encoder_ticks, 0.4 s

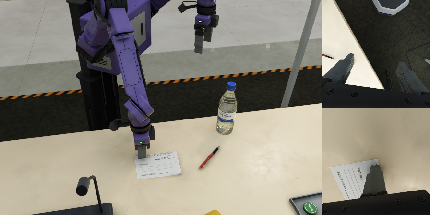R joints 148 13 -33 108 24 -45 -66, 410 -485 13, 0 0 -100, -55 84 -1, 0. L joints 129 -8 75 53 91 122 -163, 479 -94 273, 0 0 -100, 0 100 0, 94. Torso joints 685. Camera 794 -1143 821, -33 71 -62, 91 42 0
3733,2197,1670,3280,2316,1539,1298,0,3516,1955,2905,2654,3079,3435,198,94,685

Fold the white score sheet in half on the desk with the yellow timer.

3801,2146,1644,3285,2341,1441,1332,30,3518,1957,2905,2656,3079,3435,199,94,685
